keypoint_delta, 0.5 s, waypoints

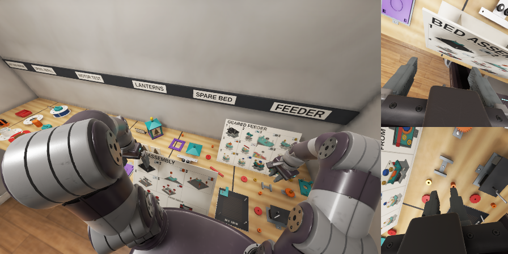R 434 638 299, -1 100 0, 29 0 -96, 22. L -245 508 303, 0 100 1, 100 0 -9, 94. Base. Camera 1581, 0 69 73, 100 0 0

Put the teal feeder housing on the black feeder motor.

R662548467528499499480499499 L501500500499500500499500500 B500500500
